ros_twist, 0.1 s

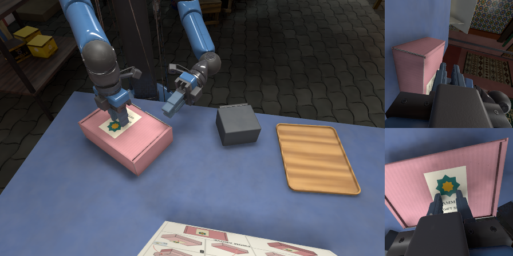R 630 -54 93, 0 -1 -100, -73 -68 0, 30. L 662 98 133, 66 -72 -21, 14 -15 98, 14. Base. Camera 1144 70 638, -62 13 -77, 19 98 2

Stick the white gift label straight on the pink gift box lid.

right_twist: {linear: {x: -0.005, y: 0.000, z: -0.017}, angular: {x: 0.00, y: 0.00, z: 0.00}}
right_gripper: {position: 0.030}
left_twist: {linear: {x: 0.016, y: 0.021, z: 0.005}, angular: {x: 0.00, y: 0.00, z: 0.00}}
left_gripper: {position: 0.014}
cmd_vel: {linear: {x: 0.000, y: 0.000}, angular: {z: 0.00}}
